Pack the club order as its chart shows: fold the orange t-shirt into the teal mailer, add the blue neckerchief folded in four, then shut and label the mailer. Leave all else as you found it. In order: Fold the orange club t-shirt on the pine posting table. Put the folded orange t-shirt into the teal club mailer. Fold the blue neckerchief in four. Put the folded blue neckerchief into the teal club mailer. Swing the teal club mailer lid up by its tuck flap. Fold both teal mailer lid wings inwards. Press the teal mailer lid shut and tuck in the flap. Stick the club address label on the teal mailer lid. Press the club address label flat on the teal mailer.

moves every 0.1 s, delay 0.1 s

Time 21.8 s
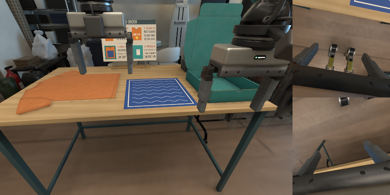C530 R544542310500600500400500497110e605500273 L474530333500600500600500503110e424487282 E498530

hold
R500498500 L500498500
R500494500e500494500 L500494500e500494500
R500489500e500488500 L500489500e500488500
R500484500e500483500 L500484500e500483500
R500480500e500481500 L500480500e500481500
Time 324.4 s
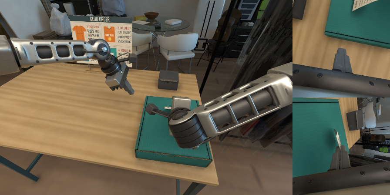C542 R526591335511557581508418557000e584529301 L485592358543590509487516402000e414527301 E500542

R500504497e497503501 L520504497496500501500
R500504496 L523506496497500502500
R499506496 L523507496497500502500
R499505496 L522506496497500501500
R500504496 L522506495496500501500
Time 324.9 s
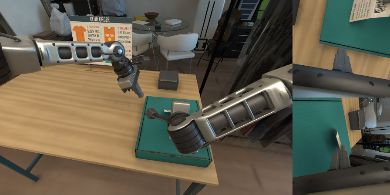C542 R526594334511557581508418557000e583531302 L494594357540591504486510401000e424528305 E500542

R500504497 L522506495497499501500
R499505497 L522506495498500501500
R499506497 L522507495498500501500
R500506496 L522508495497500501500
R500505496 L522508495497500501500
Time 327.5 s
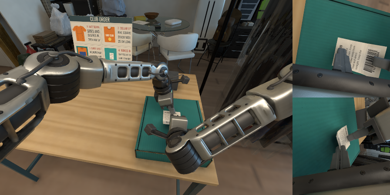C542 R525604328511557581508418557000e580539303 L529609346537593495486500401000e453538307 E500542

R500502500 L500504500
hold
hold
R500500500
hold
hold
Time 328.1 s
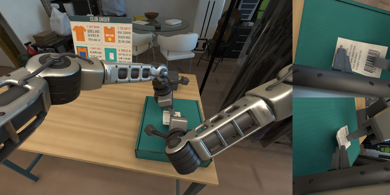C542 R525605328511557581508418557000e580539303 L529611346537593495486500401000e454539307 E500542

L500502500
hold
L500503500
R500500500500500500510
R500499501500500500509
R500497502500500500506
R500496503
R500496502
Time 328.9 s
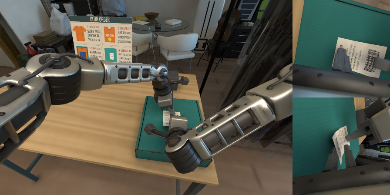C542 R525604329511557581508418557016e580539303 L529611346537593495486500401000e454539307 E500542

R500496497499500500500
R500497491498500500500
R499497489497500500500
R498497489497500500504
R498496489
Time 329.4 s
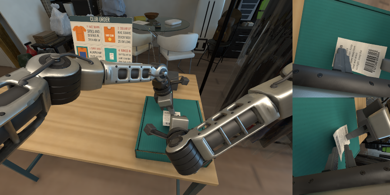C542 R525602325511560579508420559019e580538303 L529611346537593495486500401000e454539307 E500542

R500496489497499501510
R510493488492498503500
R520489488487498504510
R523487487485498505500e546474476
R524487487484497506506e548474467
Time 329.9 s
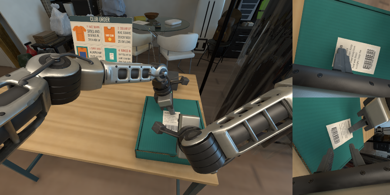C542 R530598319506571570510430571040e589533299 L529611346537593495486500401000e454539307 E500542

R527488491485497506500e548478459
R531491495486498505506
R533492497485499505500
R533492498485499505506
R532491498486499506500
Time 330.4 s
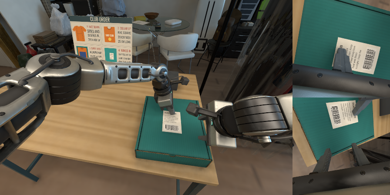C542 R546592315495588547513454588058e615523276 L529611346537593495486500401000e454539307 E500542

R532492497486499505506
R533492496485498505500
R533491496485498505506
R532491497486499505500
R529491497487499505500
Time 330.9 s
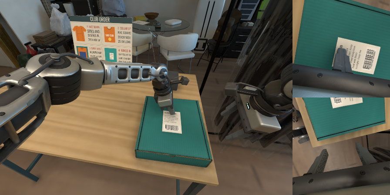C542 R564587313485596522514481597070e626526254 L529611346537593495486500401000e454539307 E500542

R518495498491499503500
R506499499
hold
hold
L500497498
